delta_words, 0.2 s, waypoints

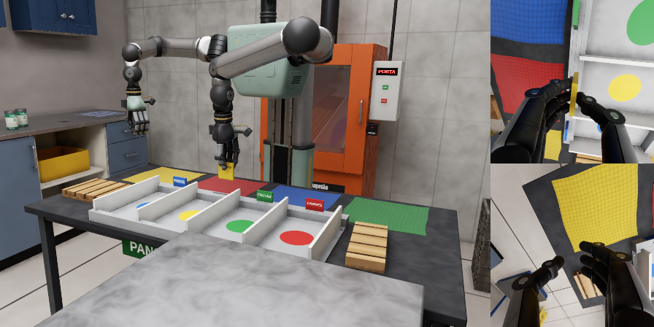R -455 270 1596, 0 100 0, 74 0 -67, 24, tips 0 -22 145, 23 20 147, 0 20 146, -23 20 147. L -62 322 1248, 5 99 9, -44 10 -89, 2, tips 0 12 144, 23 -7 147, 0 -7 146, -23 -7 146. Base. Camera 460, 0 25 97, 100 -1 0

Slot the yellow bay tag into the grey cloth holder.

R right 0 open 1t500500500i500500500m500500500r500500500 L left 19 down 16 away 22 tipaway 0 close 2t500469481i500519490m500517491r500517491 B500500500
